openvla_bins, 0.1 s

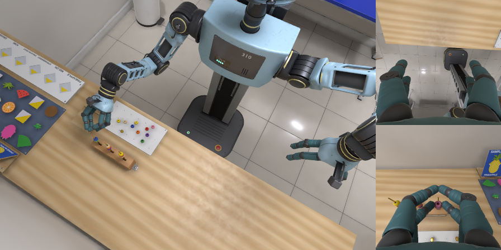R -364 7 908, -46 86 21, -86 -50 14, 0, tips 19 -6 130, 19 7 130, -19 14 131, -19 -15 131. L 349 103 654, -6 37 93, -88 -45 12, 112, tips 19 66 131, 19 -66 131, -19 -66 131, -19 66 131. Base. Camera 1078, 6 -37 -93

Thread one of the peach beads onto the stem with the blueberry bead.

128 128 128 128 128 128 0 128 128 128 128 128 128 128 128 128 128 128 128 128 128 128 128 128 128 255 128 128 128 128 128 128 128 128 128 128 128 128 128 128 128
